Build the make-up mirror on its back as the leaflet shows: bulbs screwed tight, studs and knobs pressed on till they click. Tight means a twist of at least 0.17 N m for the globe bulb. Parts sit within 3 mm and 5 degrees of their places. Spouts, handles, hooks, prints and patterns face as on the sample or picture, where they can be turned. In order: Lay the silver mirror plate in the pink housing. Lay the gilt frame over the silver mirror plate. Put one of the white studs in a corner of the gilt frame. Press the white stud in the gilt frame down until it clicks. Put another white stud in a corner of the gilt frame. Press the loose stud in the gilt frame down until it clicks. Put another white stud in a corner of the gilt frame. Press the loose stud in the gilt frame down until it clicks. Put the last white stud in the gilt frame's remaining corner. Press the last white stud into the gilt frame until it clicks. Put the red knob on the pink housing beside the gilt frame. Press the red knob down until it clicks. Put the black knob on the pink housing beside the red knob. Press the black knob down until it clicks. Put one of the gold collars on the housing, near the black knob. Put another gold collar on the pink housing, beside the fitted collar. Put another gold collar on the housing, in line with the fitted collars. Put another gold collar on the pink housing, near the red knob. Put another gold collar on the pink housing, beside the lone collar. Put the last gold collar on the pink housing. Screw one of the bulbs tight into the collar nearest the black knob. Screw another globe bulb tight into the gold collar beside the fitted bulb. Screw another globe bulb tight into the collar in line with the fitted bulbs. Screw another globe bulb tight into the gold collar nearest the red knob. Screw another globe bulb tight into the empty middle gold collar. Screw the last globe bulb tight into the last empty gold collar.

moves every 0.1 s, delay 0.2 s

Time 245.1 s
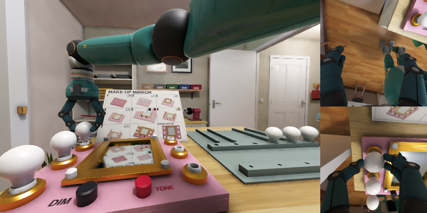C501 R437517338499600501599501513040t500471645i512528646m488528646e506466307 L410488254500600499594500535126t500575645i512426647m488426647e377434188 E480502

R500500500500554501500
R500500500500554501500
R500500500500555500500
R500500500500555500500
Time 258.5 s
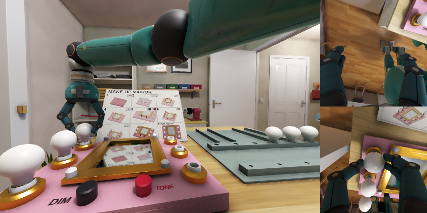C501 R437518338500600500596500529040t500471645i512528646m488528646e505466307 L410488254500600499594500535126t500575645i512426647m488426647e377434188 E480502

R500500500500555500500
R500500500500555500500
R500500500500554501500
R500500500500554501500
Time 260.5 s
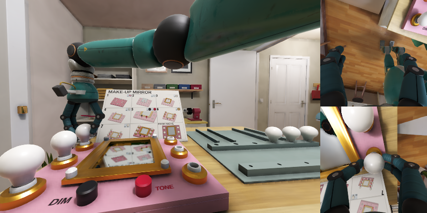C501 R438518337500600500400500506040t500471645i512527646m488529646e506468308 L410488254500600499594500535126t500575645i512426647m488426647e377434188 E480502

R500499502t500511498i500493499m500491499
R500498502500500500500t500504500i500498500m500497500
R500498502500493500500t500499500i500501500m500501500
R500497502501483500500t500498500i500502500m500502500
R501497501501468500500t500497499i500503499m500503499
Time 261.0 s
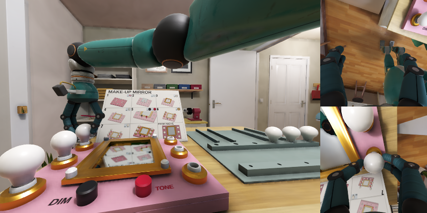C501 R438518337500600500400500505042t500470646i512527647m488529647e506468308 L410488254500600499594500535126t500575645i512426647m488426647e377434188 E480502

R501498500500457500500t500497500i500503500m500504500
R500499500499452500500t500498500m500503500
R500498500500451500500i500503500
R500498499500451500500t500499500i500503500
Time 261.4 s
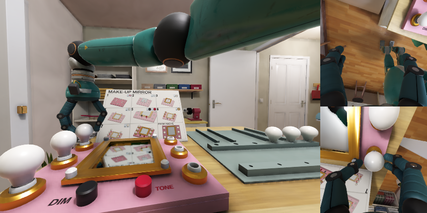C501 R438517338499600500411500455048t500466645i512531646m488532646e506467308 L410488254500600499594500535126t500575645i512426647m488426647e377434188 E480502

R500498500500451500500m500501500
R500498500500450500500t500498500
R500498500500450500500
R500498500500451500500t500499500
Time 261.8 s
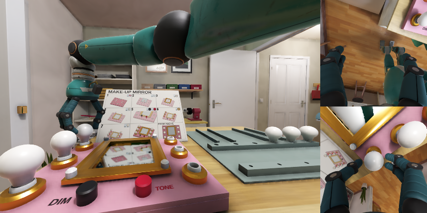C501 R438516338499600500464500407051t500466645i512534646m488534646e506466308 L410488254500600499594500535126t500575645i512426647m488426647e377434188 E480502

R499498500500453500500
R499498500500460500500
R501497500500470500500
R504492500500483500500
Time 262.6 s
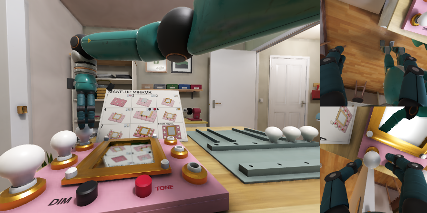C501 R440511337499600500556500417053t500464645i512534646m488535646e508464309 L410488254500600499594500535126t500575645i512426647m488426647e377434188 E480502

R547491503500483500500e550504523
R550494503499482500500
R550495503499481499500e551498514
R549497503500481499500e549493510
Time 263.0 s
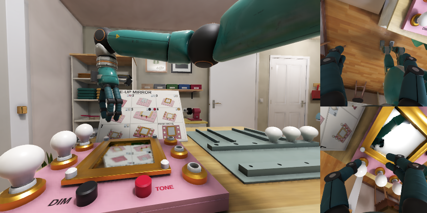C501 R459507339499600501574501432055t500464645i512535646m488536646e527463319 L410488254501600499594500535126t500575645i512426647m488426647e377435188 E480502

R549498503500482500500e550494506
R550499503499482500500
R550500504499481499500
R549501504500481499500
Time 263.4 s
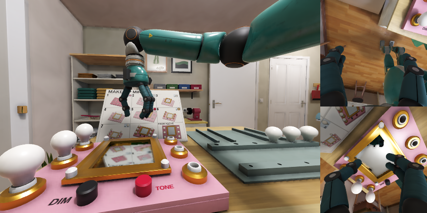C501 R481505340499600501589502455055t500464645i512535646m488536646e550462324 L410488255501600499594500535126t500575645i512426647m488426647e377435188 E480502

R548500505500482500500
R549500505499482499500
R549500505499482499500
R549500504500482500500
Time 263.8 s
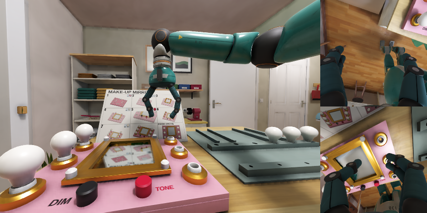C501 R502505342499600501598501482055t500464645i512535646m488536646e571463323 L410488254501600499594500535126t500575645i512426647m488426647e377434188 E480502

R549500505500481500500
R549500505500481499500
R549500505500481499500
R549500506500482500500
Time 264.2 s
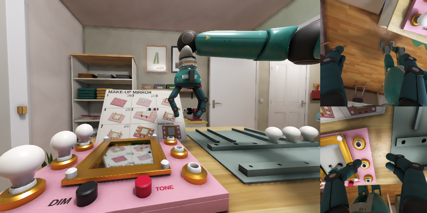C501 R524505345499600501599501510055t500464645i512535646m488536646e590463317 L410488254501600499594500535126t500575645i512426647m488426647e377435188 E480502

R549500506500482500500
R549500506500481500500
R549500506499481500500
R548500506499481499500
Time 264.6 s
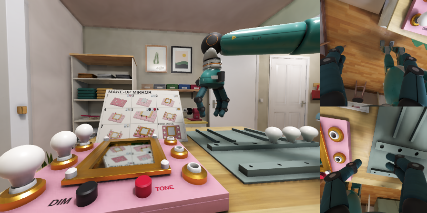C501 R546506347499600501593500537055t500464645i512535646m488536646e605461307 L410488254500600499594500535126t500575645i512426647m488426647e377435188 E480502

R548500507500481499500
R549500507500481500500
R549500507500482500500
R549502507500482500500
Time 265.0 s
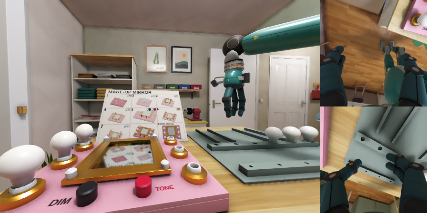C501 R567506350500600500578500562055t500464645i512535646m488536646e616457296 L410488254500600499594500535126t500575645i512426647m488426647e377434188 E480502

R549504507500481500500
R549506507500481500500
R547507508501481500500
R543510507501483500500
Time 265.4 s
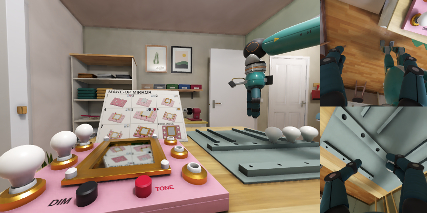C501 R589507353499600500559500581055t500464645i512535646m488536646e622453287 L410488254500600499594500535126t500575645i512426647m488426647e377434188 E480502

R537513506500486499500
R526514504500490499500
R515512502500494500500
R506507501500497500500
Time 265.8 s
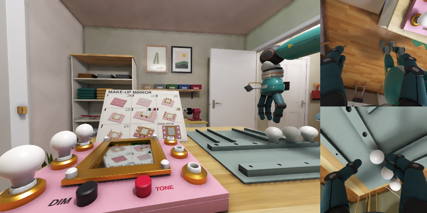C501 R607511356499600501538500592055t500464645i512535646m488536646e624452283 L410488254500600499594500535126t500575645i512426647m488426647e377434188 E480502

hold
R500501500
hold
R500501500
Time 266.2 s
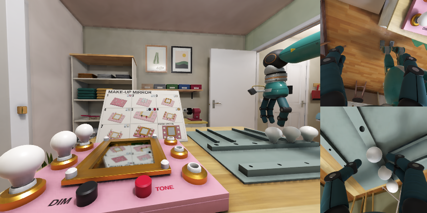C501 R609514357499600501535500594055t500464645i512535646m488536646e624452283 L410488254500600499594500535126t500575645i512426647m488426647e377434188 E480502

R499508500
R499516501501500499500
R499519500
R500518500
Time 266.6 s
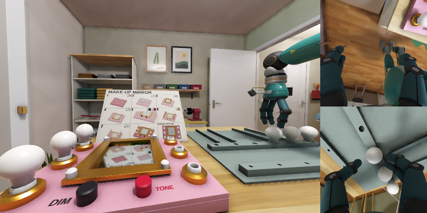C501 R609517357500600501535499594055t500464645i512535646m488536646e624452283 L410488254500600499594500535126t500575645i512426647m488426647e377434188 E480502

R500514500
R500509500t500504500i500496500m500496500
R500505500t500512500i500488500m500488500
R500503500
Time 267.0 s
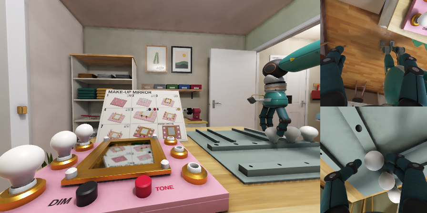C501 R609523357500600502535498594055t500464645i512535646m488536646e624454284 L410488254500600499594500535126t500575645i512426647m488426647e377434188 E480502

Rt500502500i500498500m500498500
R500501500t500505498i500497499m500498499
Rt500510497i500494498m500494498
Rt500511497i500492498m500492498
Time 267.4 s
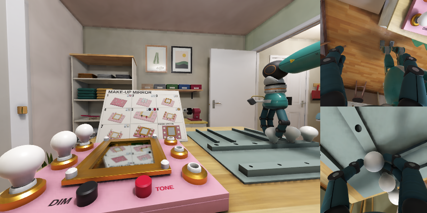C501 R609524357500600502535498594043t500469646i512529647m488529647e624454284 L410488254500600499594500535126t500575645i512426647m488426647e377434188 E480502

R500499500t500512497i500490498m500491498
R500493500
R499484500
R494476497500498500500i500491498
R487471494500494500500
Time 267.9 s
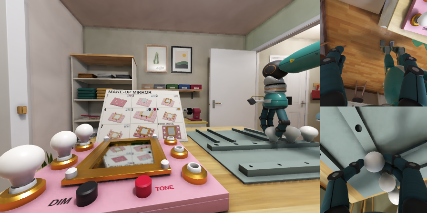C501 R609523357500600501535499594041t500471645i512529646m488529646e624454284 L410488254500600499594500535126t500575645i512426647m488426647e377434188 E480502

R476472487500489500500
R465477481499485500500
R460483478499482500500
R459488477499482500500
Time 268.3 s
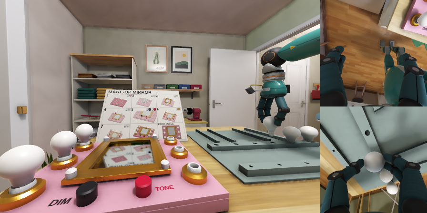C501 R603512354500600502526498597041t500471645i512529646m488529646e624450281 L410488254500600499594500535126t500575645i512426647m488426647e377434188 E480502

R458492477500482501500
R459495477500482501500
R459498478499482500500
R459499478499482500500
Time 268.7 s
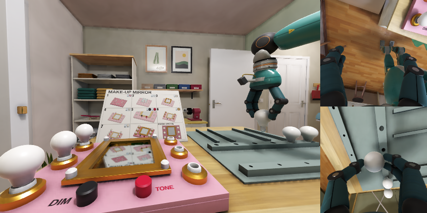C501 R585506344500600502499498600041t500471645i512529646m488529646e625448279 L410488254500600499594500535126t500575645i512426647m488426647e377434188 E480502

R459500478499482501500
R459500478499482501500e493507516
R459500478500482501500
R459500478500482500500
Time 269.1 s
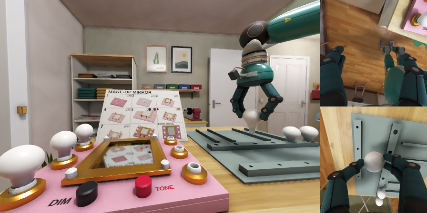C501 R567506334500600501472499596041t500471645i512529646m488529646e623451284 L410488254500600499594500535126t500575645i512426647m488426647e377434188 E480502

R459501477499482500500
R459500478499482500500
R459501478500482500500
R459502478500482501500e472510530
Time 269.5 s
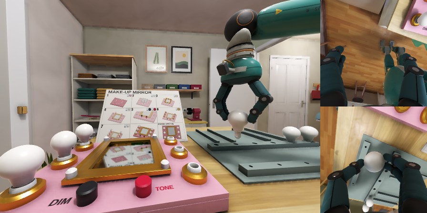C501 R549506324500600501447499585041t500471645i512529646m488529646e617455294 L410488254500600499594500535126t500575645i512426647m488426647e377434188 E480502

R459504478499482501500
R460505478499482500500
R463507480500484500500
R468508483500486501500
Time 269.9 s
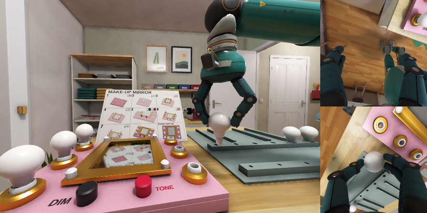C501 R531507314500600500425499567041t500471645i512529646m488529646e604461308 L410488254500600499594500535126t500575645i512426647m488426647e377434188 E480502

R477509488500490501500
R486509492500494501500
R493506496500497501500
hold
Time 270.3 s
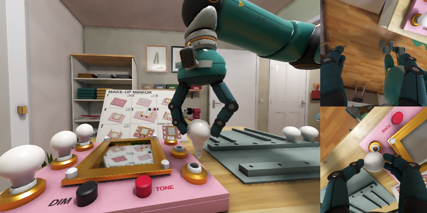C501 R517510306500600500413499550041t500471645i512529646m488529646e590466317 L410488254500600499594500535126t500575645i512426647m488426647e377434188 E480502

hold
hold
hold
R501501500499500499500
R501503500
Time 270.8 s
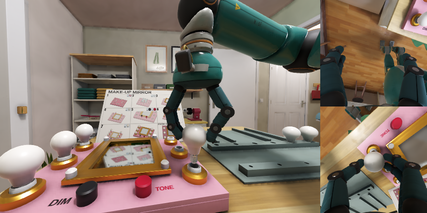C501 R515512305499600500412499547041t500471645i512529646m488529646e588467318 L410488254500600499594500535126t500575645i512426647m488426647e377434188 E480502

R500505500
R500505500
R500505500
R500505500
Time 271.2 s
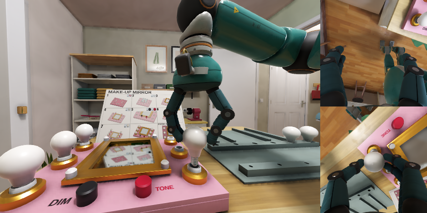C501 R515513305500600500412500547041t500471645i512529646m488529646e588468318 L410488254500600499594500535126t500575645i512426647m488426647e377434188 E480502

R500505500
R500504500
hold
hold
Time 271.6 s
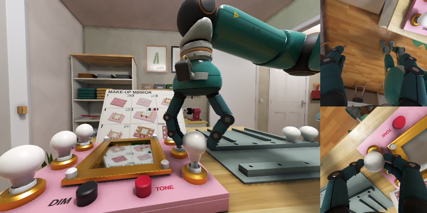C501 R515515305500600500412500547041t500471645i512529646m488529646e588469318 L410488254500600499594500535126t500575645i512426647m488426647e377434188 E480502

R500500500500519500500t500513497i500490498m500490499e501494499
R500500500500539500500t500514496i500489497m500490498
R500501500500549499500m500489498
R500501500500552499500i500489498
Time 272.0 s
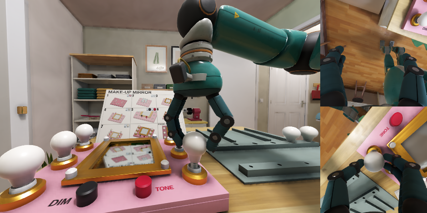C501 R515516305499600500423500564041t500471645i512528646m488529646e588469318 L410488254500600499594500535126t500575645i512426647m488426647e377434188 E480502

R500500500500553500500
R500501500500554500500e501494499
R500501500500554499500
R500500500500554499500
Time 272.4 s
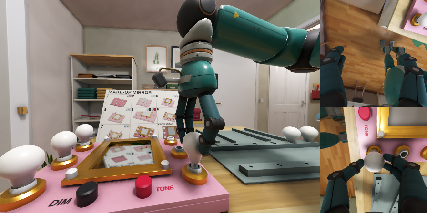C501 R515516305499600500490500599040t500471645i512528646m488528646e588467318 L410489254500600499594500535126t500575645i512426647m488426647e377434188 E480502

R500501500500554500500
R500501500500554500500e502494499
R500501500500553500500
R500501500500553500500
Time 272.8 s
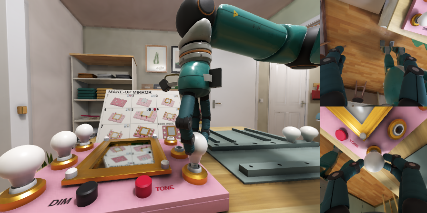C501 R515516305500600500565500576040t500471645i512528646m488528646e588465318 L410488254500600499594500535126t500575645i512426647m488426647e377434188 E480502

R501501500500554500500
R501501500500554500500
R501501500500554499500e500494499
R501501500500554499500
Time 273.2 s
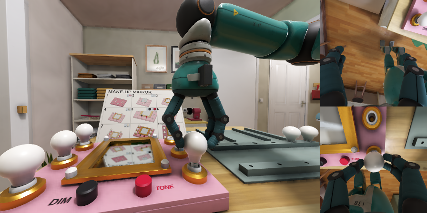C501 R515516305499600500600501505040t500471645i512528646m488528646e589463317 L410488254500600499594500535126t500575645i512426647m488426647e377434188 E480502

R501501500500553500500
R501501500500553500500
R501501500500554499500e500493499
R501501500500554499500
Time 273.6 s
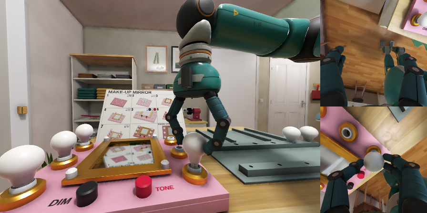C501 R515516306499600500573500432040t500471645i512528646m488528646e589461317 L410488254500600499594500535126t500575645i512426647m488426647e377434188 E480502

R501501500500554500500
R501501500500554500500
R501501500500554499500
R501501500500553499500
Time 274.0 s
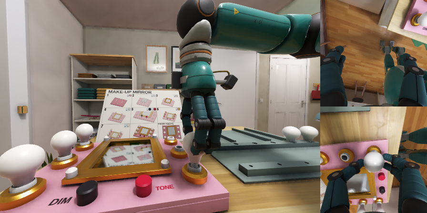C501 R515516306499600500501500400040t500471645i512528646m488528646e589459316 L410488254500600499594500535126t500575645i512426647m488426647e377434188 E480502

R501501500500553499500e500494499
R501501499501551500500t500511497i500492498m500492498
R501501500501537500500t500504499i500497499m500497499
R501501500500520500500t500499500i500501500m500501500
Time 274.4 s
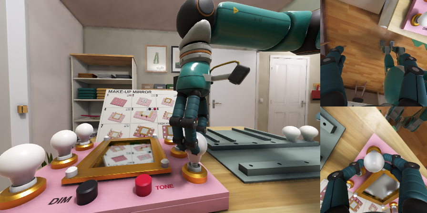C501 R515516306500600499429499430040t500471645i512528646m488528646e589457316 L410488254500600499594500535126t500575645i512426647m488426647e377435188 E480502

R501500500500501500500t500498500i500502500m500502500
R500500500500484500500t500496500i500503500m500503500
R500501500500466500500t500496500i500504500m500504500
R500500500500452500500e499503501
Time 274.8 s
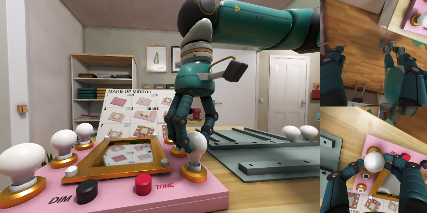C501 R518518304499600500416500445045t500469645i512530646m488531646e592459314 L412490254500600499594500534126t500575645i512426647m488426647e379437187 E480502

R499500500500446500500t500498500 Le501497499
R499500501500445500500
R499500501500445500500t500499500i500501500
R500501500499445500500
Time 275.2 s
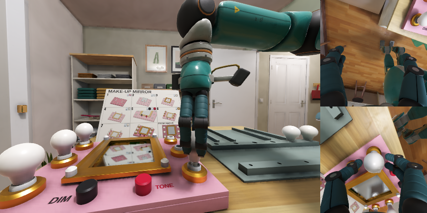C501 R518518304500600500472500404051t500466645i512533646m488534646e592460315 L412490254500600499594500534126t500575645i512426647m488426647e379437187 E480502

R499499500499445500500
R499500499500445501500e499501500
R499500499500445501500
R500500500500445500500
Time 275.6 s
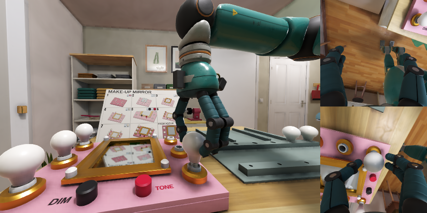C501 R515516306500600499552499415052t500465645i512534646m488534646e589460317 L410488254500600499594500535126t500575645i512426647m488426647e377434188 E480502

R500500500500445500500
R500500500500445501500
R500500499500445500500e500504501
R500500499500445500500
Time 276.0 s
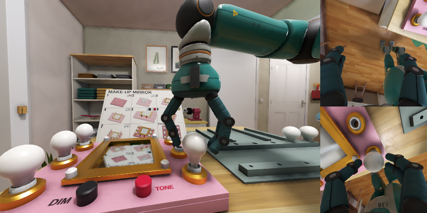C501 R515516305500600500598500481052t500465645i512534646m488534646e589462317 L410488254500600499594500535126t500575645i512426647m488426647e377434188 E480502

R500500500499444500500
R501500500499444500500e501503500
R501500500500445501500
R500500499500445501500
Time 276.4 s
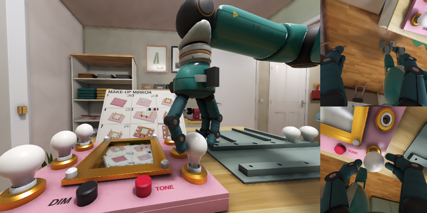C501 R515516305500600499580500560052t500465645i512534646m488534646e588464318 L410488254500600499594500535126t500575645i512426647m488426647e377434188 E480502

R500501499500445500500
R500500500500445500500e499503501
R501500501500445500500
R501500501500445500500
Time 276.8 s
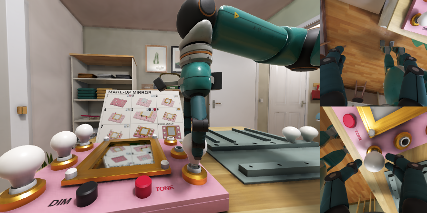C501 R515517305500600500510500599052t500465645i512534646m488534646e588466318 L410489254500600499594500535126t500575645i512426647m488426647e377434188 E480502

R500500500499445500500
R500500500499445500500e500502500
R500500500500445500500
R500500500500446501500
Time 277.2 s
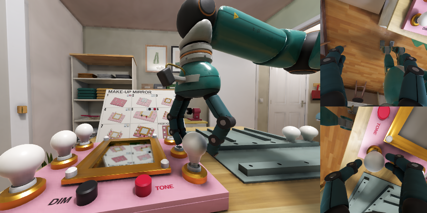C501 R515516305500600499434500575052t500465645i512534646m488534646e588468318 L410488255500600499594500535126t500575645i512426647m488426647e377434188 E480502

R500501500500451500500
R500500501500460500500t500504500i500496500m500496500
R500500501500479500500t500511500i500489500m500489500
R500500500500496500500t500503500i500497500m500498500
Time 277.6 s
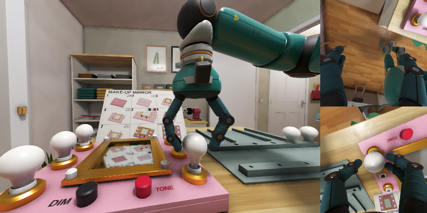C501 R515517305500600500400500508052t500465645i512534646m488534646e588470318 L410489254500600499594500535126t500575645i512426647m488426647e377434188 E480502

Ri500498500m500500501
Rt500504499i500497499m500497499
Rt500511497i500492498m500492498
Rt500516496i500488497m500488497
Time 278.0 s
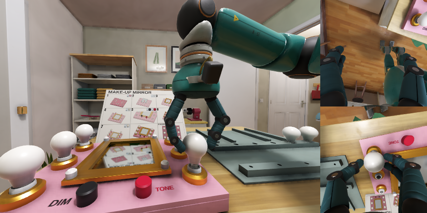C501 R515517305500600500400500498043t500470645i512529646m488530647e588471318 L410489254500600499594500535126t500575645i512426647m488426647e378434188 E480502

R500499500500504500500
R500499500500520500500m500489498
R500500500500537500500e502493499
R500500500500548500500
R500500500500553500500
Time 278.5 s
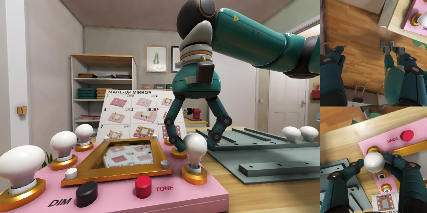C501 R515517305500600500402500519040t500471645i512528646m488529646e588471318 L410489254500600499594500535126t500575645i512426647m488426647e378434188 E480502

R500500500500555500500
R500500500500555499500
R500500500500555499500e500493500
R500500500501555500500
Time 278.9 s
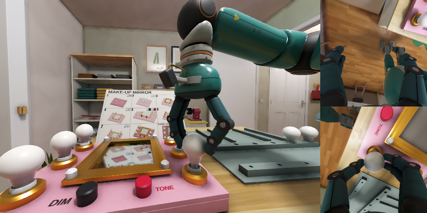C501 R515517305500600499444500583040t500471645i512529646m488529646e589469318 L410488254500600499594500535126t500575645i512426647m488426647e378434188 E480502

R500500500501554500500
R500500500500554500500
R500500500500555500500e501494499
R500500501500555499500
